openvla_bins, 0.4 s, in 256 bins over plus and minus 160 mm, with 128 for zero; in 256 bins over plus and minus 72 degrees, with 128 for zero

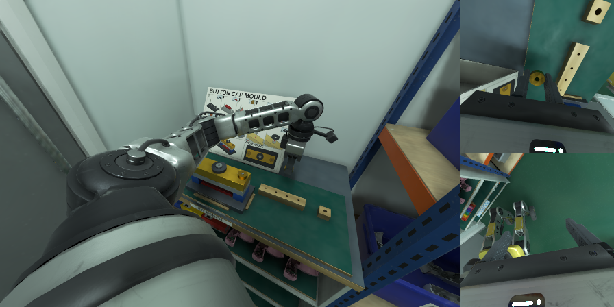R 294 310 -96, 0 82 58, 53 49 -69, 110. L 204 49 528, 0 81 58, -47 51 -72, 29. Base. Head 58 35. Camera 1251, 0 -82 -58

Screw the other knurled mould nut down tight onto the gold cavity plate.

128 128 128 128 128 128 255 89 90 102 127 78 93 0 128 128 128 128 128
